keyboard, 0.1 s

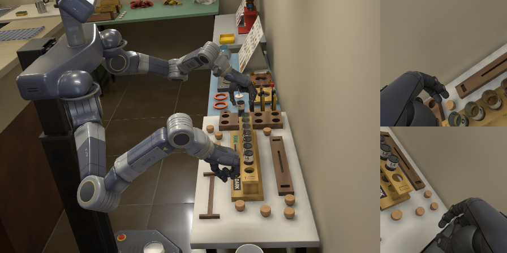R 20 711 917, 0 100 0, 94 0 34, 0, tips 17 47 121, 21 73 125, 5 33 83, -10 40 66, -21 39 59. L 126 728 1422, 1 100 0, -100 1 6, 48, tips 15 -15 125, 24 -78 125, 6 -78 126, -10 -40 66, -21 -40 59. Base. Camera 929, -6 50 87, 99 11 0

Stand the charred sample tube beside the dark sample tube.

L> d1 f5 w23 x1
